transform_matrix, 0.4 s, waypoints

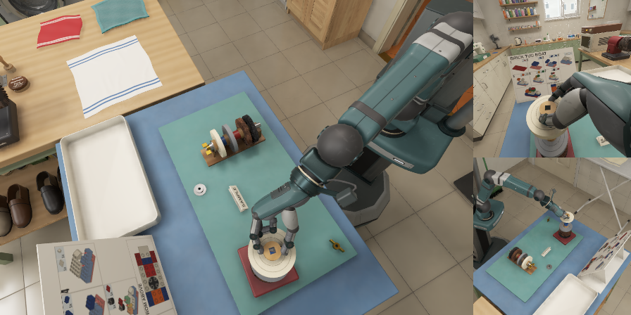R 736 -38 1113, 56 46 -69, 64 -77 0, 19, tips 15 22 125, 15 67 125, 6 45 63. Base. Camera 820 -22 1647, -31 -34 -89, -67 74 -4
matrix: 0.529 0.637 0.561 0.736 0.436 -0.771 0.464 -0.038 0.728 -0.001 -0.686 1.113; gripper: 0.019; thumb: 0.015 0.022 0.125; index: 0.015 0.067 0.125; middle: 0.006 0.045 0.063
base: 0.000 0.000 0.000

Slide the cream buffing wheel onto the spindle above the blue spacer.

matrix: 0.524 0.644 0.557 0.738 0.440 -0.765 0.470 -0.032 0.729 -0.001 -0.685 1.111; gripper: 0.004; thumb: 0.016 0.038 0.121; index: 0.017 0.052 0.121
